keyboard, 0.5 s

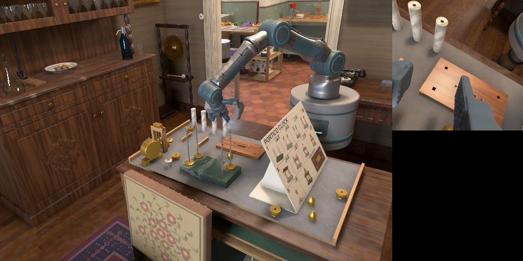R 107 604 1291, 30 76 57, 92 -8 -39, 56. Base. Camera 796, -3 45 89, 100 6 0

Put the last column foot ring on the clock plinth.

> d6 f9 w4 e2
